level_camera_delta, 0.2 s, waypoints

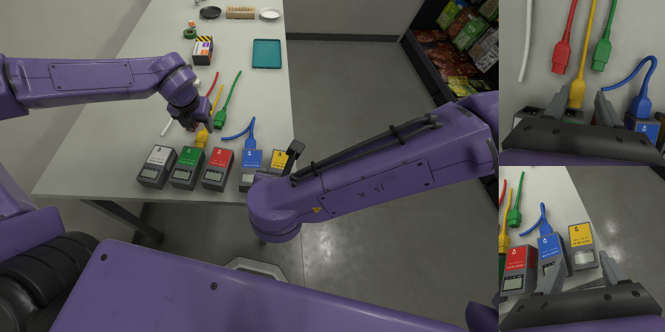R 70 450 235, 16 75 64, 97 0 -23, 64. L -143 467 414, 4 97 25, 99 -1 -15, 50. Camera 540, 0 86 51, 100 0 0

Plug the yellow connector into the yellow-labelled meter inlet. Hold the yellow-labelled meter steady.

R500500500500500500500 L493502501500500501500
